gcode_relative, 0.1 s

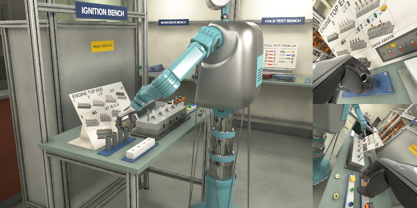R 268 -400 264, 0 0 -100, 50 87 0, 22, tips 15 28 124, 24 65 126, 7 66 125. L 425 335 65, 0 0 -100, -91 -42 0, 21, tips 15 -26 124, 24 -61 126, 6 -63 126. Base. Camera -394 1513 572, 46 -85 -25, -88 -48 0

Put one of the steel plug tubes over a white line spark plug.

T1 G91 G1 X0.0 Y0.0 Z0.0 A0.0 B0.0 C0.0 S22.0
T2 G91 G1 X-0.1 Y-0.1 Z8.3 A0.0 B0.0 C0.0 S3.7
T2 M100 (thumb) -0.1 -1.0 -1.1
